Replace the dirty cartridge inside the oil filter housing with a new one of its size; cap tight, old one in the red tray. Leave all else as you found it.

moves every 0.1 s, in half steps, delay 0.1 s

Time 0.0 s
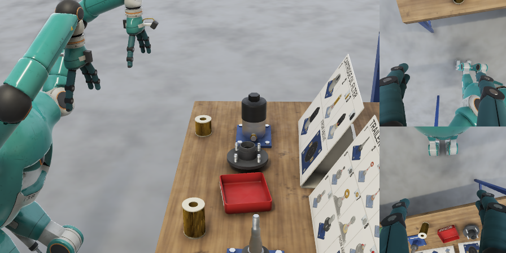C528 R415646584500600500530500595126t500425646i512574647m488574647e387624525 L444655688500600500471500404126t500575645i512426647m488426647e385630720

hold
R498494500 L498494500e508504507
R498480500e494478501 L498480500e520504516
R498462502500500498500e491462504 L498464500500500498500e520488516
R498452502e489456506 L498452500e510468506
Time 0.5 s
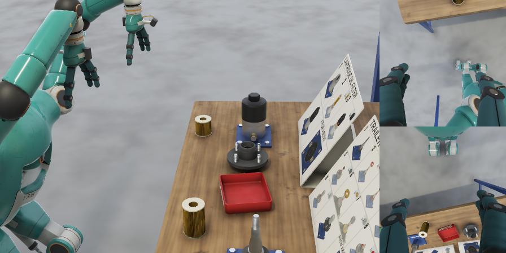C528 R415644584500600500530500595126t500425646i512574647m488574647e386622525 L443653688500600500470500404126t500575645i512426647m488426647e386630721

R498448500e492456508 L500446500e503458495
R500456498e493458506 L500454500e501458496
R502462500e493460504 L502462500e500460498
R504466499e494462501 L502468500e500462500
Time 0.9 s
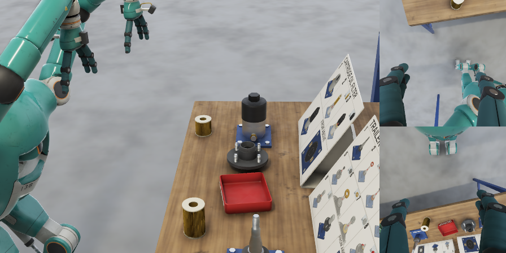C528 R414633584501600500530500595126t500425646i512574647m488574647e384612527 L443641688501600500470500404126t500575645i512426647m488426647e388622721

R504478499500500502500e495468497 L502478500500500502500e501470504
Re499486496 L502494500
hold
L502500500
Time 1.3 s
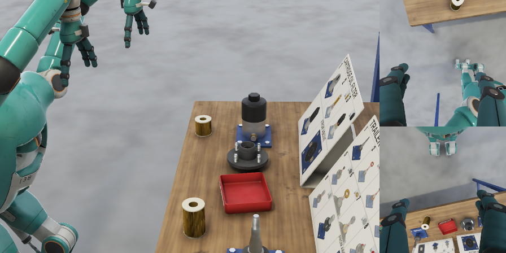C528 R415629584500600500530500595126t500425646i512574647m488574647e383606527 L443638688500600500470500404126t500575645i512426647m488426647e388616722

hold
hold
hold
hold
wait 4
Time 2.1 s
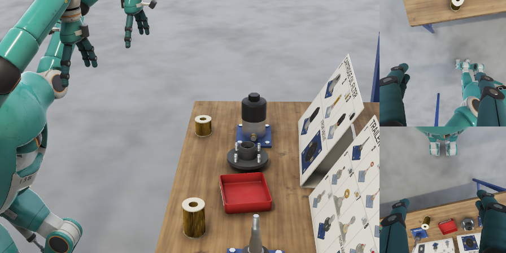C528 R415629584500600500530500595126t500425646i512574647m488574647e383606527 L444637688500600500470500404126t500575645i512426647m488426647e388616722

B501501500
B507503500
B516506501
B525510502
B534515502
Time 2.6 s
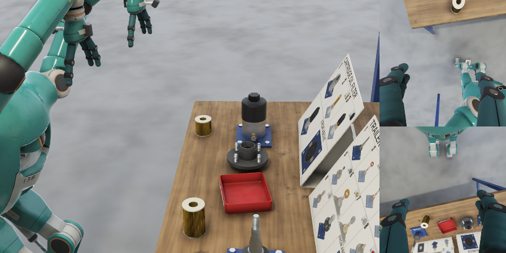C528 R419628584500600500530500595126t500425646i512574647m488574647e387606527 L448637688500600500471500404126t500575645i512426647m488426647e391616722

B541518502
B548520502
B553523503
B557525503
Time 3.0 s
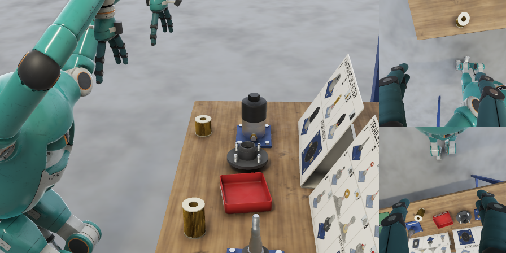C528 R440629587500600500530500596126t500425646i512574647m488574647e406606530 L468637691500600500471500404126t500575645i512426647m488426647e409616724

B560526504
B562526504
B562526503
B560526503
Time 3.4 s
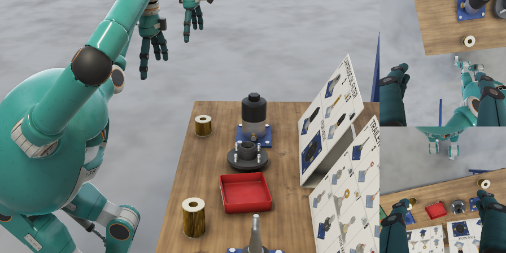C528 R470629591500600500529500596126t500425646i512574647m488574647e436606534 L497637696500600500472500404126t500575645i512426647m488426647e437616728

B557525503
B554523503
B548520503
B542517503
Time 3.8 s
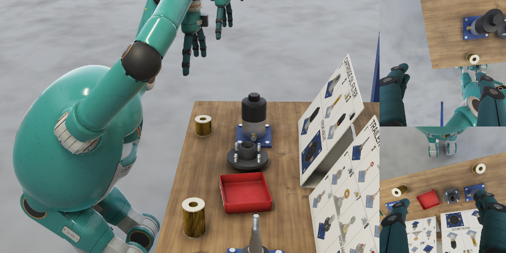C528 R494629595500600500528500596126t500425646i512574647m488574647e464606537 L520638700500600500473500404126t500575645i512426647m488426647e463616732

B534515502
B526511501
B517507501
B508504501
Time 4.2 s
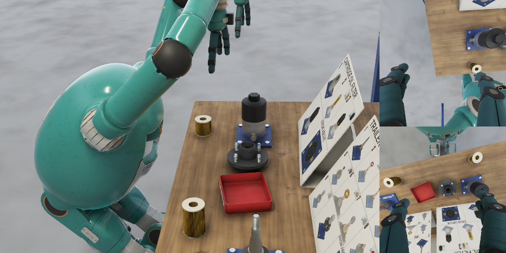C528 R513629598499600500527500596126t500425646i512574647m488574647e482606540 L538638703500600500474500404126t500575645i512426647m488426647e480616735

hold
hold
hold
hold
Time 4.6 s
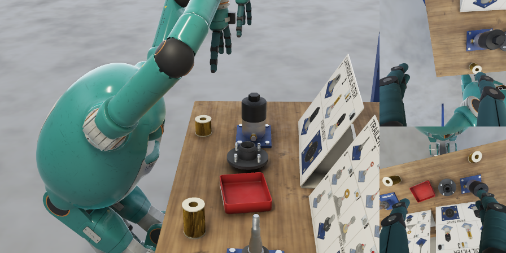C528 R513629599500600500527500596126t500425646i512574647m488574647e484606541 L538637703500600500474500403126t500575645i512426647m488426647e482616735

hold
hold
hold
R499506496501506504500t500501500i500499500m500499500 L501506487500512500500t500498501i500501501m500501501
R500514492502514508500t500506503i500495502m500495502 L502514473500528500500t500493503i500505502m500505502
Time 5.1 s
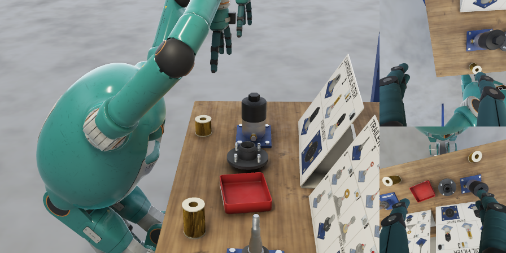C528 R513629598500600500527500596126t500425646i512574647m488574647e484606541 L538637703500600500474500403126t500575645i512426647m488426647e482616735

R502526483505524513500t500503500i500497500m500497500 L504526452500550500500t500496501i500502501m500502501
R501536477508534517500t500508499i500492499m500492499 L504536434500570500500t500490503i500508502m500508502
R500540473510540518500t500508498i500491499m500491499 L506540423500582500500t500501498i500501499m500501499
R500542473513542520500t500509499i500490499m500490499 L507542419500586500500t500496498i500506499m500506499
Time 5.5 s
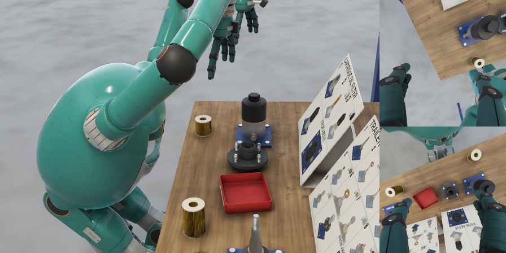C528 R513634595491600504544500590121t500430647i512568647m488568647e485609536 L539643693500600500441500419123t500569648i512429648m488429648e485616734

R500542473514542519500t500508500i500489500m500489500e488526447 L506542417498586500500t500500499i500499499m500499499
R498542472516544519500t500507500i500489500m500489500 L504542417498588500500t500489502i500508502m500508502
R498540472518544517500t500506500i500495500m500495500e486544436 L504542417498588500500t500498499i500502499m500503499
R499538469519542514500t500506500i500496500m500496500e483550434 L504542417498588500500i500502499m500502499
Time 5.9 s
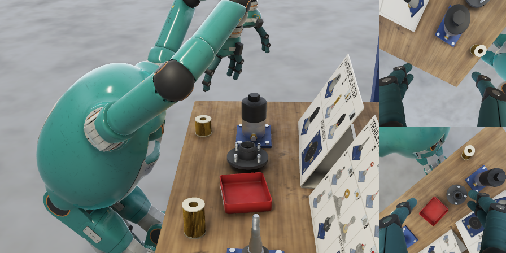C528 R513642591481597517567500574100t500440646i512557647m488557647e483616524 L541651678500600500407500464116t500567647i512433648m488433648e492614728

R499536469521542514500t500501501i500495500m500495500 L504542417498588500500t500502498i500499498m500499498e540498460
R496536470521544512500t500511501i500486500m500486500 L504540417498588498500t500499500i500501500m500501500e553512464
R496534472521542510500t500502500i500499500m500499500 L503540421498584498500t500486502i500511502m500511502e560524464
R496530474520536508500t500507499i500497500m500497500 L503536430498578500500t500497500i500502500m500502500e560530464
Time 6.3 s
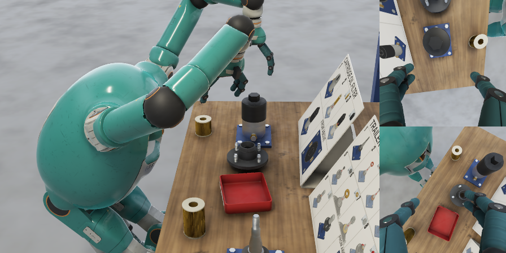C528 R512652584481590540590500544085t500446647i512548647m488548647e477625509 L542661657500600501408500539110t500563646i512436647m488437647e501613718

R498524480515528505500t500497499i500506500m500506500 L504526446498558500500t500490501i500508501m500507501e545524472
R499516488509518502500t500498499 L503516467498536498500t500507498i500496498m500496498e524512480
R499506496504508501500i500504500m500504500 L501508485500518498500m500496499
L499502496500506500500
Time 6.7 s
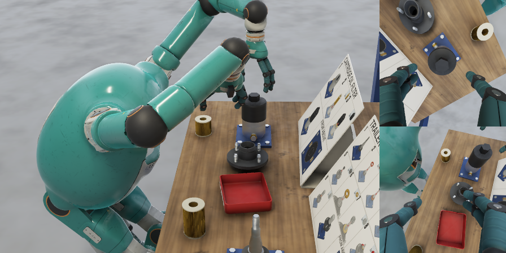C528 R512657580487583554597500524083t500449646i512549647m488549647e468631500 L543667645500600500434500575095t500555647i512443648m488443648e511617712

hold
Li500499500
L500502500
R500500500 L498512500500504500500e508512507
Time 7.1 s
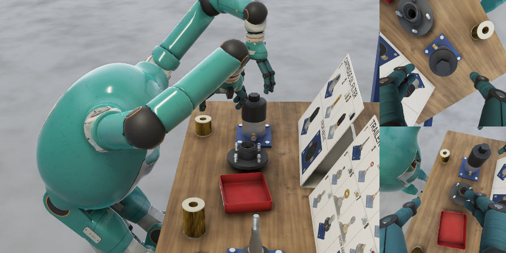C528 R512657580487583554597500523085t500448645i512550647m488550647e467631500 L543668644500600500436500577107t500562645i512438646m488438647e511617711

L498526502500510500500t500499500i500502500m500502499e515522511
L498546502500514500500t500495501i500504501m500502500e515522513
L496560501500514500500t500496500i500504500m500502500
L498564500500510500500t500496501i500504501m500503501
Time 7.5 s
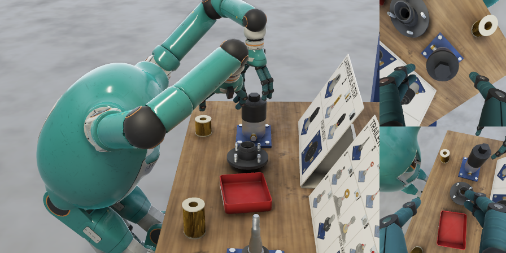C528 R512657580487583554597500523085t500448645i512550647m488550647e467631500 L542675644500600500442500582103t500560645i512440647m488440647e513621713

L500560500t500488501i500510501m500511501
L500546500498502500500t500496500i500506500m500507500
L500530500t500493499i500510499m500510499
L498514500t500495499i500509499m500510499
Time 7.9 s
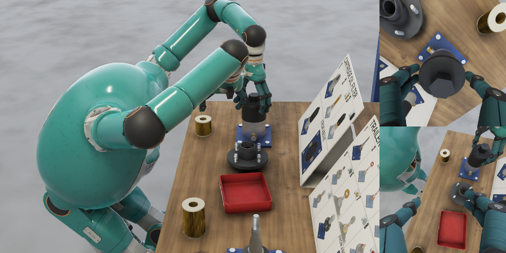C528 R512657580487583554597500523085t500448645i512550647m488550647e467631500 L542686644500600500445500584088t500552646i512448647m488447647e515624714

Lt500494500i500504500m500504500
Lt500494500i500499500m500499500
Li500509500m500509500
Lt500483499i500519499m500520499
Lt500473497i500528497m500528497
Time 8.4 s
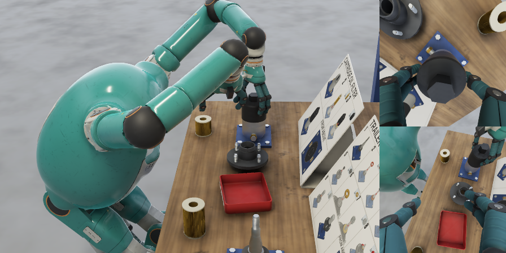C528 R512657580487583554597500523085t500448645i512550647m488550647e467631500 L542688644500600500445500584078t500547645i512452647m488452647e515624714

L500500500500498500500t500473496i500526497m500526497
L498500502500484500500t500469494i500528495m500528495
L498500502502466500500t500471495i500526496m500526496
L498500500502430500500t500473496i500525496m500525496
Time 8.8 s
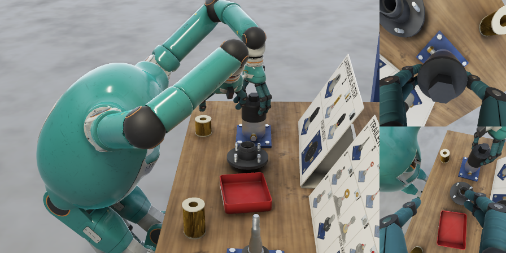C528 R512657580487583554597500523085t500448645i512550647m488550647e467631500 L542688644500600500439500579075t500547646i512455647m488454647e515624714

L498500500500396500500t500475497i500523497m500523497
L498500500500382500500t500477497i500522497m500522497e491488496
L498500500500378500500t500478497
L498500500500378500500i500521497m500521497
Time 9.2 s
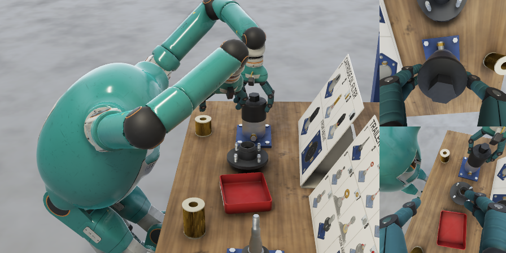C528 R512657580487583554597500523085t500448645i512550647m488550647e467631500 L542688644501600500404500527076t500547646i512454647m488454647e514621713

L496500501500380500500
L496500501500380500500t500478498
L496500501500380500500t500479498m500520498e488484492
L496500499500380502500t500480498i500520498
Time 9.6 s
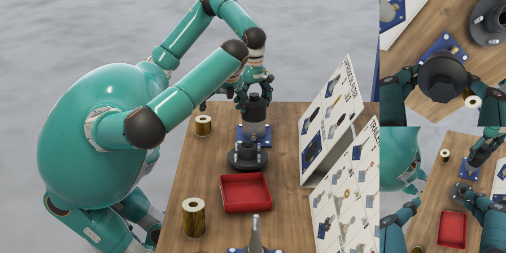C528 R512657580487583554597500523085t500448645i512550647m488550647e467631500 L543688644501600500419501441076t500547645i512454647m488454647e511617711

L496500499500380502500e490484490
L496500499500380500500e493490495
L496500499500380500500e498498498
L498500498500380500500e500500500
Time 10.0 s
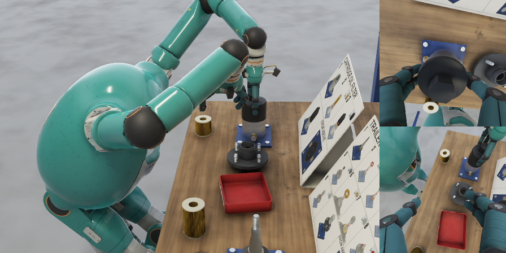C528 R512657580487583554597500523085t500448645i512550647m488550647e467631500 L543688644500600500495500400076t500547645i512454647m488454647e509614709

L498500498500380500500e500500500
L498500498500380500500e500498500
L498500498500380500500e500498500
L498500498500380500500e498500500
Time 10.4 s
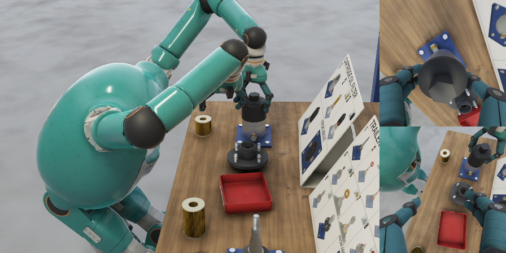C528 R512657580487583554597500523085t500448645i512550647m488550647e467631500 L543687645500600501582500443076t500548645i512455647m488455647e509614709

L500500498498380500500e498500500
L500500498500380500500t500480498i500518498m500518498e498498500
L500500498500380500500t500481498e500498500
L500500498500380500500e500500500
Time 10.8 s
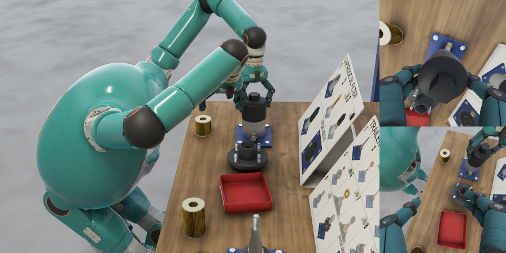C528 R512657580487583554597500523085t500448645i512550647m488550647e467631500 L542687645500600500596500529076t500548645i512455647m488455647e509614709

L500500500500382498500t500481499i500517499m500517499e498500500
L500500500500382500500t500481499m500516499e498498500
L500500500500384500500t500486499i500512499m500512499e500498500
L500500502500402500500t500495500i500504500m500504500e500500500
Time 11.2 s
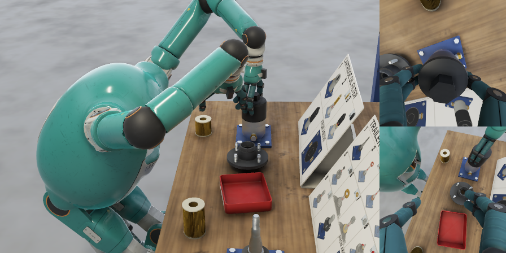C528 R512657580487583554597500523085t500448645i512550647m488550647e467631500 L542687644500600500537500593076t500548645i512455647m488455647e508614709

L500500502500432500500t500501500i500499500m500499500e500502500
L500500502500486500500t500502500i500498500m500498500
L500500500500540500500t500504500i500497500m500498500e517522513
L500500500500582500500t500504500i500497500m500497500
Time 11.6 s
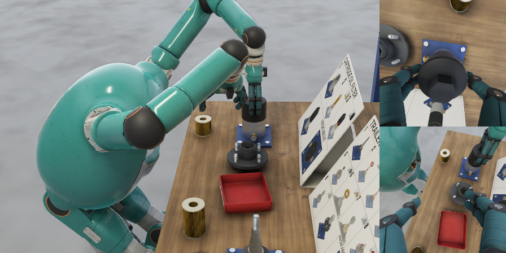C528 R512657580487583554597500523085t500448645i512550647m488550647e467631500 L542687644500600500507500600081t500550645i512452646m488452647e509614710

L500500502500604500500t500505500i500494500m500494500e519526512
L500500498500612500500t500502500
L500500498500614500500i500497500m500497500
L500500500500614500500e511516506
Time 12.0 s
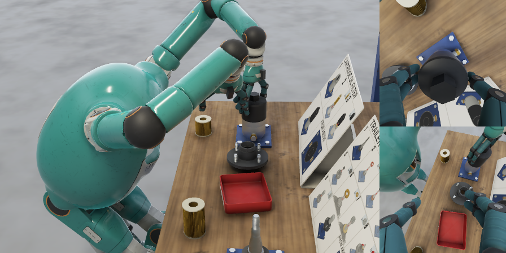C528 R512657580487583554597500523085t500448645i512550647m488550647e467631500 L542687644500600500567500574090t500554645i512448647m488448647e513620713

L500500500500614500500
L500500500500614500500
L500500500500614500500e509516504
L500500500500614500500
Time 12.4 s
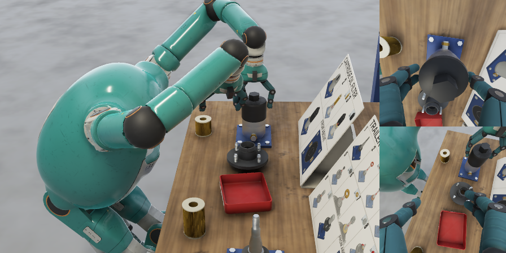C528 R512657580487583554597500523085t500448645i512550647m488550647e467631500 L542687644500600500599500486090t500554645i512447647m488447647e515623714

L500500500500614500500
L500500500500614498500e509514504
L500500500500614500500
L500500500500614500500
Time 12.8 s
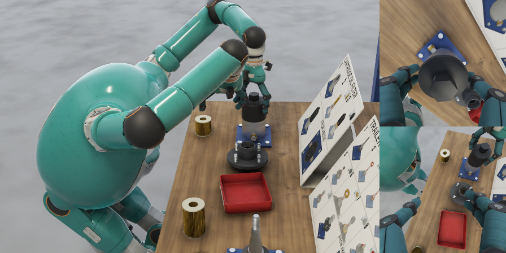C528 R512657580487583554597500523085t500448645i512550647m488550647e467631500 L542687644500600500553500415090t500554645i512447647m488447647e516626715

L500500498500616500500e508514500
L500500500500614500500
L500500500500614500500
L500500500500614500500e507512503
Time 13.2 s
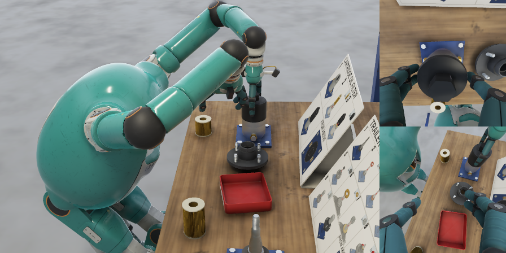C528 R512657580487583554597500523085t500448645i512550647m488550647e467631500 L542687644500600500470500405090t500554645i512447647m488447647e518629715

L500502500500614500500
L502500500500614500500
L500500500500614500500
L500500500500614500500
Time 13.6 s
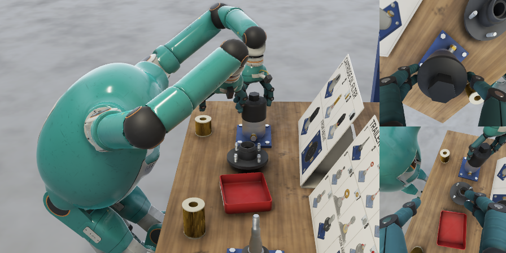C528 R512657580487583554597500523085t500448645i512550647m488550647e467631500 L542687644500600500408500461090t500554645i512447647m488447647e519631715

L500500500500614500500
L500500500500614500500e507514503
L500500500500612500500
L500500502500596500500
